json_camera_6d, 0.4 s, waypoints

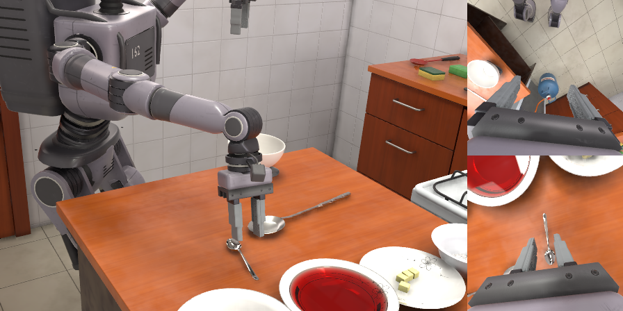R 27 147 1107, 6 98 17, -90 12 -42, 36. L 17 -376 1670, -5 91 40, 22 -38 90, 94. Camera 650, 5 -91 -40
{"right": {"position": [0.027, 0.147, 1.107], "rotation": [0.430, 0.128, -0.894, -0.901, 0.122, -0.416], "gripper": 0.036}, "left": {"position": [0.017, -0.376, 1.670], "rotation": [-0.974, -0.136, 0.184, 0.223, -0.382, 0.897], "gripper": 0.094}}

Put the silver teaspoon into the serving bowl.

{"right": {"position": [0.023, 0.192, 1.126], "rotation": [0.399, 0.134, -0.907, -0.916, 0.104, -0.387], "gripper": 0.036}, "left": {"position": [0.017, -0.376, 1.670], "rotation": [-0.974, -0.136, 0.184, 0.223, -0.382, 0.897], "gripper": 0.094}}
